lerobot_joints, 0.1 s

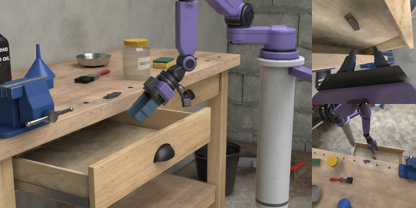R joints 25 -59 54 126 27 -48 -1, 510 120 855, 74 9 -67, -13 99 -1, 52. Camera 797 1564 1266, -23 -94 -25, -97 24 -1
{"j1.pos": 24.6, "j2.pos": -59.0, "j3.pos": 54.2, "j4.pos": 126.1, "j5.pos": 27.1, "j6.pos": -48.4, "j7.pos": -0.5, "grip.pos": 55}

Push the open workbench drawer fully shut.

{"j1.pos": 16.4, "j2.pos": -62.6, "j3.pos": 52.2, "j4.pos": 131.6, "j5.pos": 43.9, "j6.pos": -51.7, "j7.pos": 2.6, "grip.pos": 31}
